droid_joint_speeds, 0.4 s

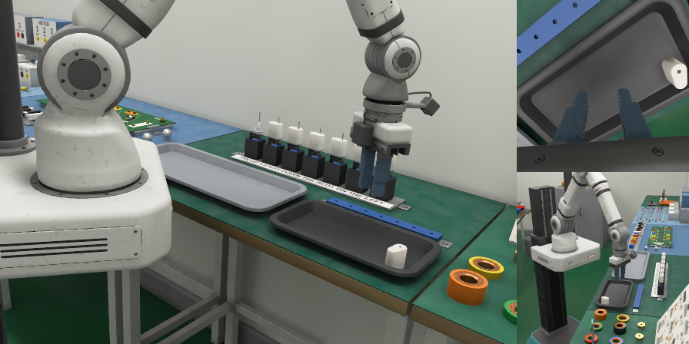R joints 0 31 117 0 33 -6, 525 4 906, -1 0 -100, 10 -99 0, 31. Torso joints 528. Base. Camera 97 -739 1212, 27 90 -33, 96 -26 7

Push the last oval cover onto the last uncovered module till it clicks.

[0.41, 0.20, -0.12, 0.01, -0.08, -0.95, 0.72, 0.000, 0.000, 0.000, 0.000]
